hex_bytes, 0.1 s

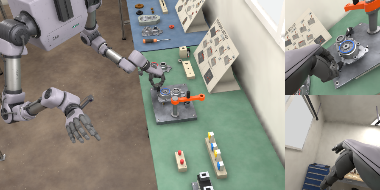R -232 868 781, 59 44 -67, -7 -80 -59, 96, tips 15 -12 123, 26 105 124, 5 106 125, -16 106 122, -40 102 103. L -2 1252 1508, 0 100 1, -99 0 -11, 20, tips 17 -29 124, 22 -66 125, 5 -63 124, -11 -40 60, -27 -38 55. Base. Camera 1333, -5 66 75, 100 7 0

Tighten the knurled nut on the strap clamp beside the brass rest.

8008008008008008000008008008008008008008008008008008008008008008008008008008077FC958F3F7F380E8098008008008007E680F800800800800800800800800800
